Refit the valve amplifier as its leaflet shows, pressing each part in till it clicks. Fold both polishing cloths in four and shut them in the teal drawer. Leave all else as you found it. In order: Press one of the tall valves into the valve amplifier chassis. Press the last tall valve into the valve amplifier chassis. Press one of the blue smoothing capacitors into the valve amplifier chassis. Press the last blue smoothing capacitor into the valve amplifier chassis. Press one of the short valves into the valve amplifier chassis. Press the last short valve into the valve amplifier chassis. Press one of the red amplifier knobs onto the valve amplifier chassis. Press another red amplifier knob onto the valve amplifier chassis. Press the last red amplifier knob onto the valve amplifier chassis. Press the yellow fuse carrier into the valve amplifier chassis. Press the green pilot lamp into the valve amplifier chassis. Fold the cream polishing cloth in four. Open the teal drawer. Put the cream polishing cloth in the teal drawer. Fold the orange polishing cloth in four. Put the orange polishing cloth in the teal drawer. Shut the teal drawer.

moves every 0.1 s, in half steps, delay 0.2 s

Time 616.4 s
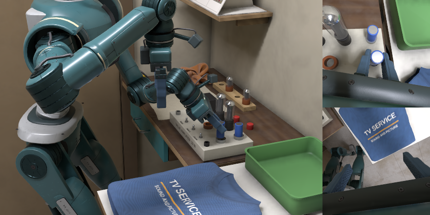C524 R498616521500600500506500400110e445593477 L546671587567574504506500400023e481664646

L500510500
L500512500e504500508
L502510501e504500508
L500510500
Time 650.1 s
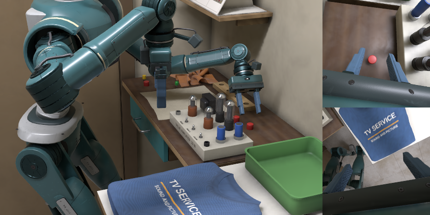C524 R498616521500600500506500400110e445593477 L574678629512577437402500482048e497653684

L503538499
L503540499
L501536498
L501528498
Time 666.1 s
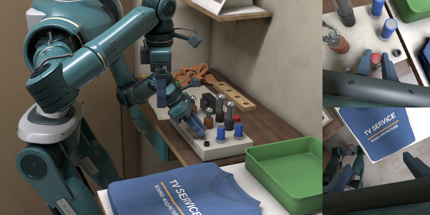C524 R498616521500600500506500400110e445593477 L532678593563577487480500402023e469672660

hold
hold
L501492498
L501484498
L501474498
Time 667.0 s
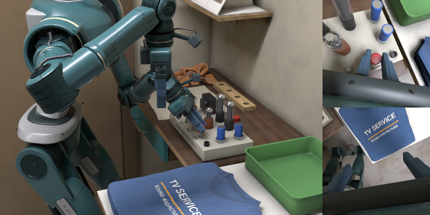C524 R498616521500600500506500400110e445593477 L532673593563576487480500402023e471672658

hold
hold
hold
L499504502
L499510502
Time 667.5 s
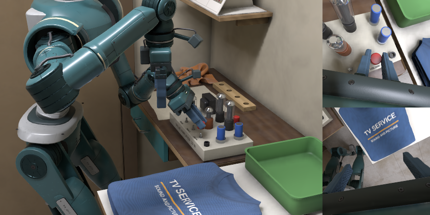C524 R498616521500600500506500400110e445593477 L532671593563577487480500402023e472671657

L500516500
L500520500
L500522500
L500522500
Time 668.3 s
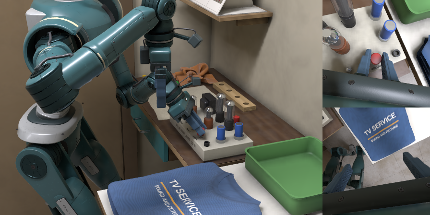C524 R498616521500600500506500400110e445593477 L532677593563576487480500402023e469672659

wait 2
L500500500
L500502500
hold
L500502500
hold
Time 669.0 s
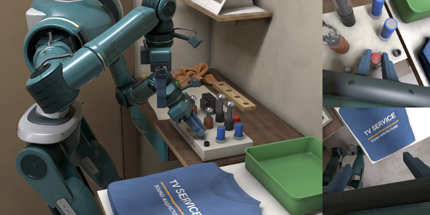C524 R498616521500600500506500400110e445593477 L532678593563576487480500402023e469672660

hold
hold
L500502500
hold
hold
L500502500
hold
hold
L500504500
hold
hold
L500506500
hold
hold
L500508500
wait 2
L500510500
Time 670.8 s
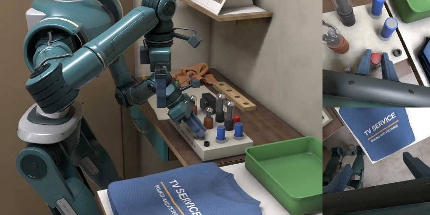C524 R498616521500600500506500400110e445593477 L532678593564576487480500402023e468673660

hold
hold
L500514500
L500518500501500504500
L500520500502500507500
L498522499
L498524499
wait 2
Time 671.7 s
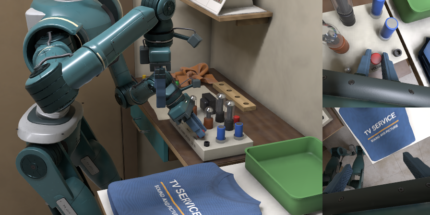C524 R498616521501600500506500400110e445593477 L532678593563576487481499402023e468673660

L498526499
L498528499
L498530499502502507500
L498532499
hold
L498532499504500508500
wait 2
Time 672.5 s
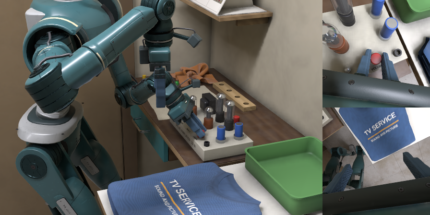C524 R498616521501600500506500400110e445593477 L532678593564576486480499402023e468673660

L498522499
L498514499501500504500
L498504499501500503500e507498504
L500498500500502500500e508498502
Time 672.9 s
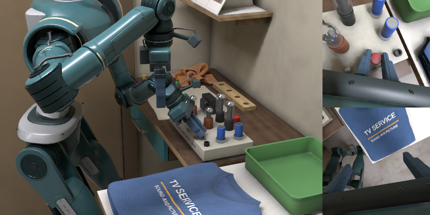C524 R498616521501600500506500400110e445593477 L532679594563577487481500402023e468673660

L501496498e504498501
hold
hold
hold
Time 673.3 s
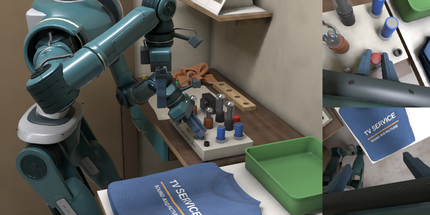C524 R498616521500600500506500400110e445593477 L532679594563577487480500402023e469673661

L500498500500500500517
hold
L500500500
hold
hold
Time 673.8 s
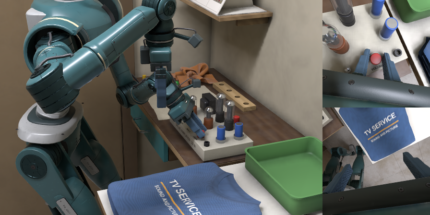C524 R498616521500600500506500400110e445593477 L532678594563577487480499402032e469672660

hold
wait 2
L496482501
L491462503
L486444512501500498500
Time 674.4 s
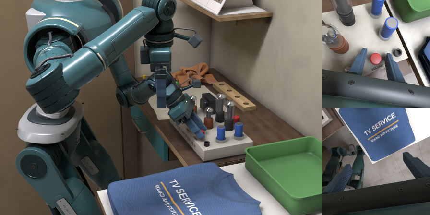C524 R498616521500600500506500400110e445593477 L532678594563577487480500402040e469672661

L484438526501502498500
L483442547501506498500
L484452564499508497500
L485460575499508496500
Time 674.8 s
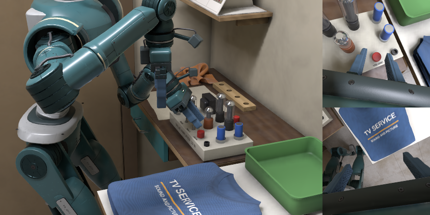C524 R498616521500600500506500400110e445593477 L529668596563576486479500402040e471672659

L493464575499510496500
L512472575499512497500e507494567
L529476574499516497500
L540480573499516496500
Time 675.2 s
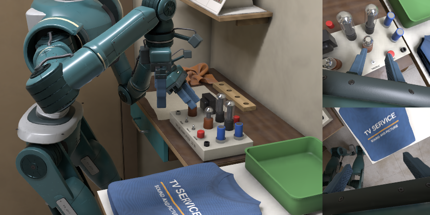C524 R498616521500600500506500400110e445593477 L526659611564574482473500404040e471672669

L543482570499518496500
L551490564499520496500
L561496559497522495500
L564504556497522497500
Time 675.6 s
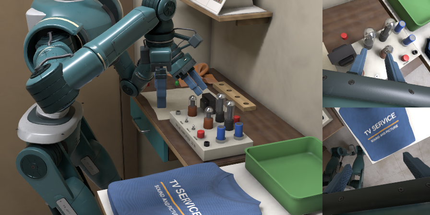C524 R498616521500600500506500400110e445593477 L534654626564572473461500408040e472670684

L564508549497524497500
L564524537499526497500
L563540526499530497500
L563552519500532500500
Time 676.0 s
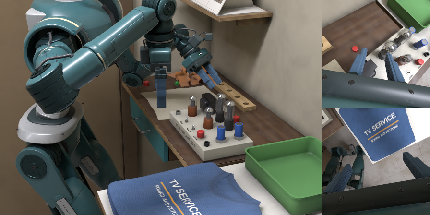C524 R498616521500600500506500400110e445593477 L547654638560570461446500416040e472665697

L562554515500532500500
L557554513500532500500
L548548513500532500500
L527534506504532501500
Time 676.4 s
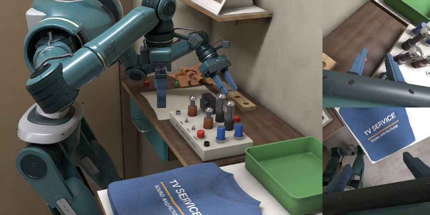C524 R498616521500600500506500400110e445593477 L560664642550570449429500430040e475661702

L508520502506534502503
L496514499508536502500
L494514500508536502500
L496514501506534502500
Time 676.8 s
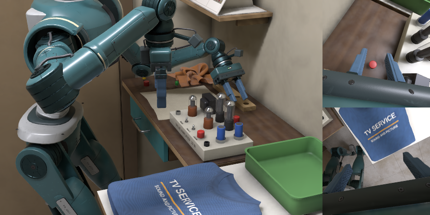C524 R498616521500600500506500400110e445593477 L567672643536571439414500449042e481658702

L496514501506534502500
L496514501508536502500
L496512501508534502500
L495512503506534502500
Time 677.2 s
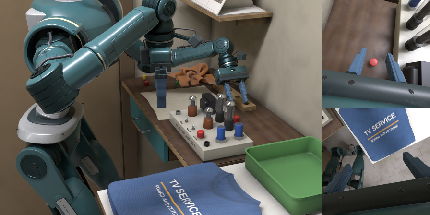C524 R498616521500600500506500400110e445593477 L566675643519574436404501473043e487654702

L495512503506534502500
L497512503506528502500
L497508501504520501500
L497504501502510501500
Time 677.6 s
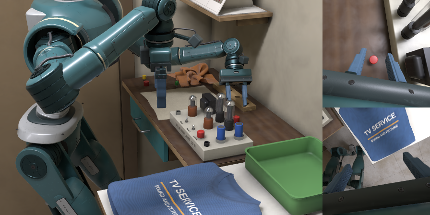C524 R498616521500600500506500400110e445593477 L565677644501577437400500498043e493650699

L500500500
hold
hold
hold
hold
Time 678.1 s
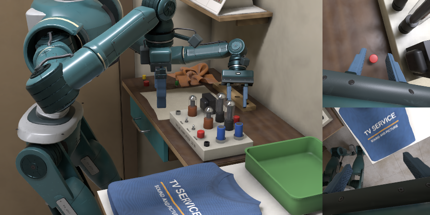C524 R498616521500600500506500400110e445593477 L565678644495579438400500508043e496648698

L500508500
L501518498
L499530496
L499534496
L499538497
L501536498
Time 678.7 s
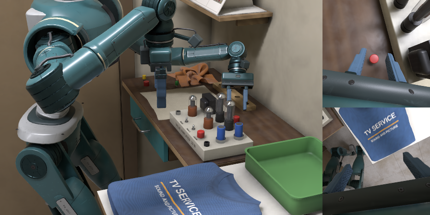C524 R498616521500600500506500400110e445593477 L565682643495579438400500507043e496649697

L501530498
L501522498
L501512498
hold
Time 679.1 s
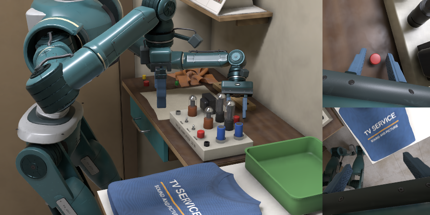C524 R498616521500600500506500400110e445593477 L565689643495579438400500507043e495650695

hold
hold
L500498500500500500460
L500498500500500500460
L500500500500500500462
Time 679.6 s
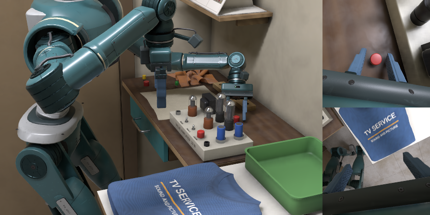C524 R498616521500600500506500400110e445593477 L565691643495579438400500507043e495651695

hold
hold
hold
hold
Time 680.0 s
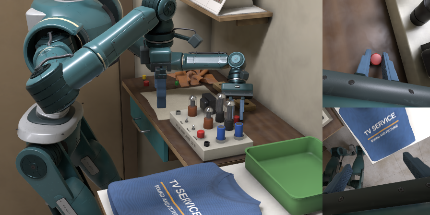C524 R498616521500600500506500400110e445593477 L565691643495579438400500507023e495651695

hold
L500482500
L500462500
L502446501500496500500
L502446501498488499500
L502456501496478499500
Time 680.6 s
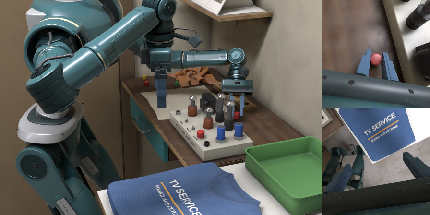C524 R498616521500600500506500400110e445593477 L565686643496579438400500507022e495650696

L503474499496470499500
L504484499494464498500
L504486501494464498500
L504484501494464498500
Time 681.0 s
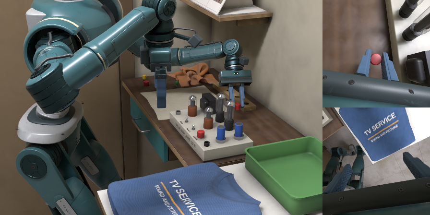C524 R498616521500600500506500400110e445593477 L565678643505578437400501493022e492651699

L504484501494466498500
L504484501494466498500
L504484501496464499500
L504484501496464499500e476518497
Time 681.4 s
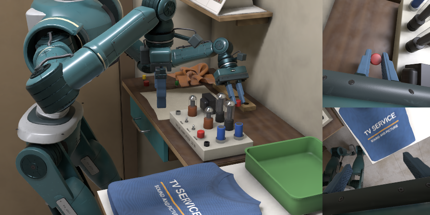C524 R498616521500600500506500400110e445593477 L566675643523575438406501467022e486654702

L499482502494466498500
L482472497496466499500
L463458491498466499500
L448448486500468500500
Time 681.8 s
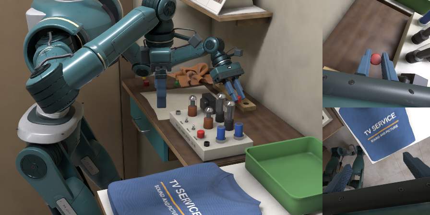C524 R498616521500600500506500400110e445593477 L567671644539572443417500444022e481658702

L440444486500468500500
L438446483500468500500
L437452481500468500500
L437468468501470503500
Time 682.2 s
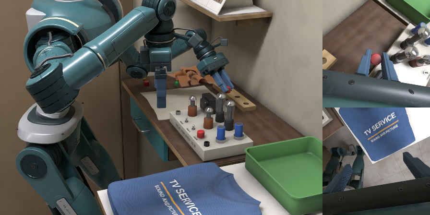C524 R498616521500600500506500400110e445593477 L555659641553572455436500423022e475660703

L436484455503472505500e508522448
L437494447503472505500
L437500445503472505500
L446508437503476505500
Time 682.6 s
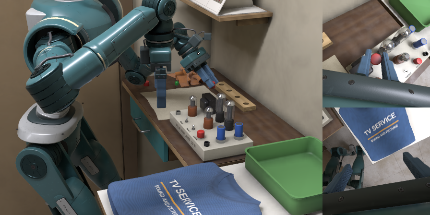C524 R498616521500600500506500400110e445593477 L543654635560573467452500412022e475664697

L457516430501480504500
L464520426501482504500
L468526427503482505500
L478544441502486507500
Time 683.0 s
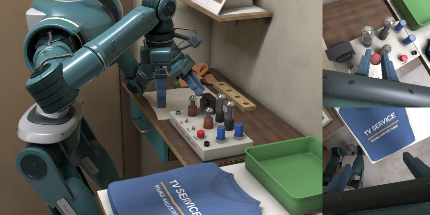C524 R498616521500600500506500400110e445593477 L531656620562575480470499405022e477668682

L489562455502490507500
L498562474501494504500
L499548489
L501526498
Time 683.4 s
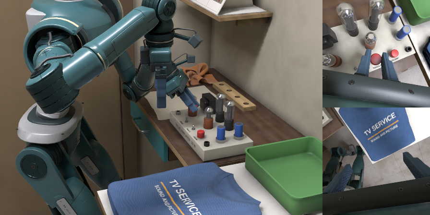C524 R498616521500600500506500400110e445593477 L527664610561578487479500402022e474670670

L500510500
hold
hold
L500502500
